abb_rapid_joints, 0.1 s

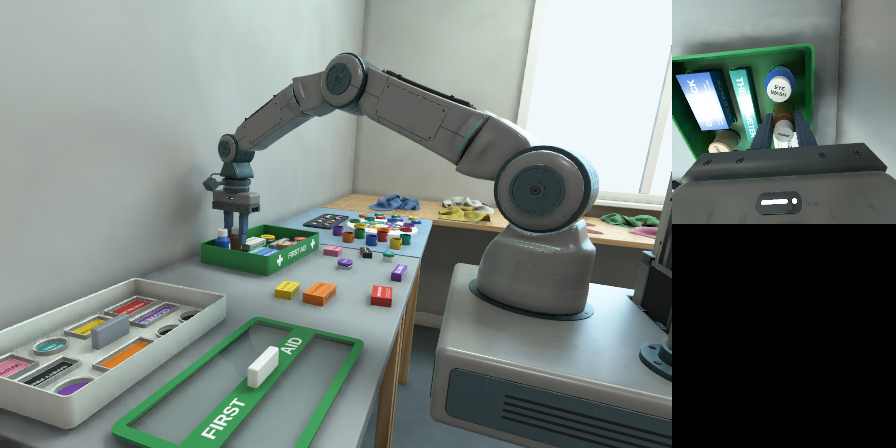R joints 20 61 6 58 -6 61 -103, 705 -197 849, 0 0 -100, 100 -2 0, 29. Torso joints 506. Base. Camera 155 599 1097, 33 -92 -20, -94 -35 6
MoveAbsJ [19.6,60.9,5.7,58.2,-5.8,61.2,-102.8], vmax, fine, tool0;
g_MoveTo 29.0;
Set_torso [505.7];
Set_base [0.0,0.0,0.0];

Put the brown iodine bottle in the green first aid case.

MoveAbsJ [19.6,60.8,5.7,58.2,-5.8,61.3,-102.8], vmax, fine, tool0;
g_MoveTo 44.0;
